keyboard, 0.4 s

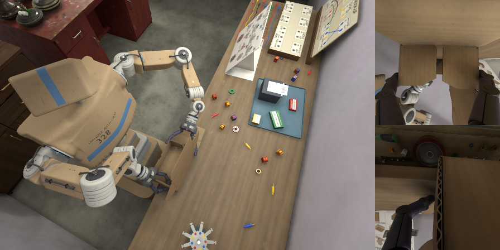R -131 965 129, 62 74 -27, 39 1 92, 9, tips 0 -13 145, 0 13 145. L -61 924 313, -38 38 -84, 91 0 -41, 126, tips 0 84 140, 0 -82 142. Base. Camera 1785, -2 90 44, 100 3 0

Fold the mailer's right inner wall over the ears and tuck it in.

R> a2 r11 w2 e1 z4 thumb 0 -2 0 index 0 3 1 L> d1 s1 x1 thumb 0 -2 0
